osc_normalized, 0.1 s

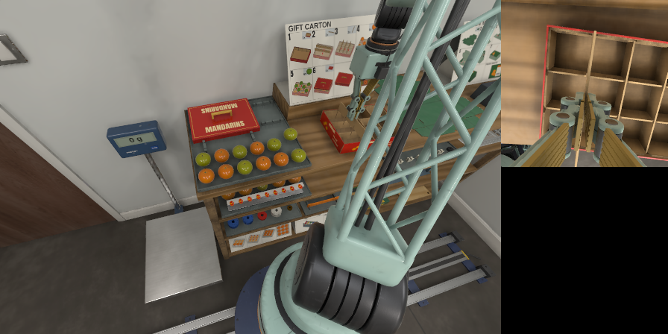R 418 -529 105, -6 2 -100, -35 -94 0, 2. Camera 44 171 640, 53 -32 -79, -52 -86 0

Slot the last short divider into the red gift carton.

[0.010, -0.006, -0.015, 0.000, 0.000, 0.000, 1.00]
